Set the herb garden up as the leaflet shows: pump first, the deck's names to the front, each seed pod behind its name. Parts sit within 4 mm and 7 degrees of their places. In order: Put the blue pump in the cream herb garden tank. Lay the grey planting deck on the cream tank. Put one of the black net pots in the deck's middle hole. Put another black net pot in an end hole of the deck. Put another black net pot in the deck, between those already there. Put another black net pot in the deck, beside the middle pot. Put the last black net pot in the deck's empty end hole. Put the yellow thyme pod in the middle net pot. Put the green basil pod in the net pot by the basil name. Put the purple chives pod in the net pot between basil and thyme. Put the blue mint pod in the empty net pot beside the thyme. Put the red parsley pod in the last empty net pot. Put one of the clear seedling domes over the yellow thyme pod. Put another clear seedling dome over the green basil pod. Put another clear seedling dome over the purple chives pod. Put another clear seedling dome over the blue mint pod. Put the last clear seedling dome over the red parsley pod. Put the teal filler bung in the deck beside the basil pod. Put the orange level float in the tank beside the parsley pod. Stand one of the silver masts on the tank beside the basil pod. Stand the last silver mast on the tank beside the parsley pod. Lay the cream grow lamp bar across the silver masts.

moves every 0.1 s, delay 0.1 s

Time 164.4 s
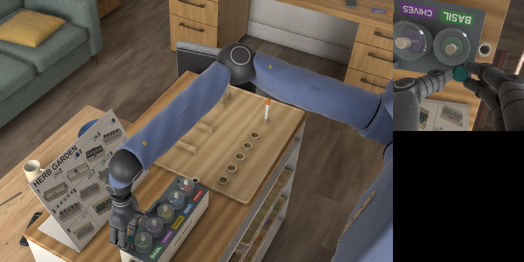C543 R448816469500600500459500409017t500480676i515520678m485519677e532696532

hold
hold
R501499500
hold
R501498500
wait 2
R501503499e499501497
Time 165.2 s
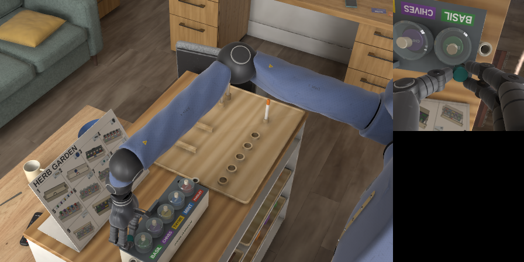C543 R448816469500600500459500409017t500480676i515520678m485519677e532695533

R501506499e498503496
R501507500e498506498
R501506500t500506498i500494498m500496499e498508500
R501505499t500502499i500498499m500499499
R501504499t500499500i500501500m500501500
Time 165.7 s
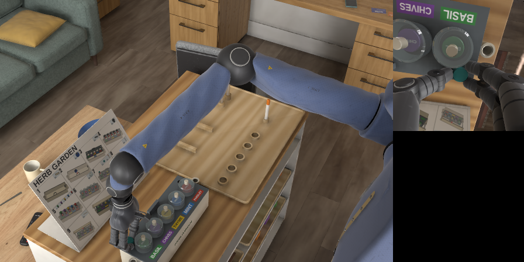C543 R448819470500600500459500409017t500480676i515520678m485519677e531696532

R501502499t500498500i500502500m500502500
Rt500497500i500503500m500503500
R501499499t500496500i500504500m500504500
hold
Rt500497500m500503500
